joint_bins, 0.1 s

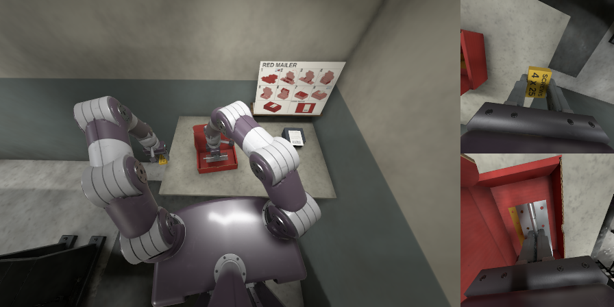R joints -26 48 32 71 1 32 -64, 450 0 91, -3 0 -100, -100 0 3, 9. L joints 15 41 23 89 1 27 -15, 454 288 134, -1 0 -100, 0 100 0, 40. Torso joints 799. Base. Camera 0 -20 861, 51 -7 -86, -14 -99 -1

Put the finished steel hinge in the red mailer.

128 135 129 124 126 122 130 0 128 128 128 128 128 128 128 83 128 128 128 128
